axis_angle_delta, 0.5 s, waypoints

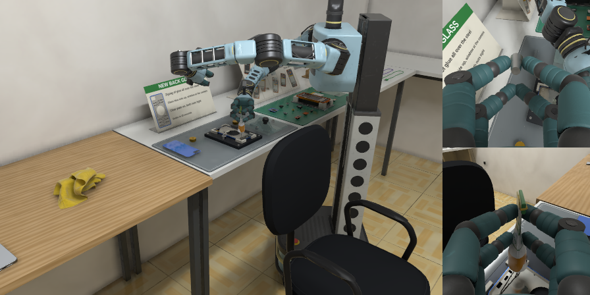R 395 241 120, 0 98 -17, 100 0 1, 0, tips 19 -4 129, 19 9 129, -19 13 129, -19 -10 129. L 553 172 240, -24 -84 -48, -94 33 -11, 10, tips 18 13 130, 19 -13 131, -19 -6 131, -19 5 131. Base. Camera 301 1733 685, 11 -90 -43, -99 -12 0

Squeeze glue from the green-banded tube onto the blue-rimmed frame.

right position: -0.7 -0.9 0.0; rotation: 0.37 0.45 0.81 1.0; thumb: 0.0 1.6 -0.9; index: 0.0 -3.0 -2.1; middle: -0.1 -3.0 -1.9; ring: 0.0 3.0 -2.0
left position: -0.1 0.0 0.1; rotation: -0.03 -0.31 -0.95 0.5; gripper: 0.0; thumb: 0.0 -0.8 -0.3; index: 0.0 1.2 -0.5; middle: 0.0 1.5 -0.7; ring: 0.0 -1.5 -0.8
base: 0.0 0.0 0.0
